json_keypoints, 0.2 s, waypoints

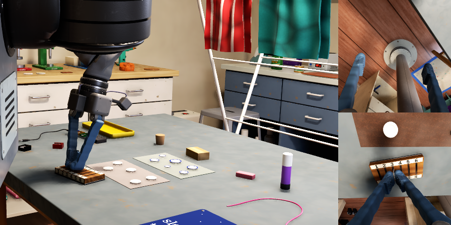R 617 -215 29, -16 22 -96, -80 -60 -1, 1. L 416 -9 247, 0 0 -100, -40 -92 0, 124. Camera -488 -227 352, 97 -17 -18, -17 -99 4
{"right": {"points": [636.9, -241.5, 144.8, 625.9, -208.3, 29.5, 609.0, -221.1, 29.4]}, "left": {"points": [415.7, -9.4, 366.6, 386.9, -75.4, 246.6, 444.6, 56.5, 246.6]}}

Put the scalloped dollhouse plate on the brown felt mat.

{"right": {"points": [636.9, -241.5, 152.8, 625.4, -208.7, 37.5, 609.5, -220.7, 37.4]}}
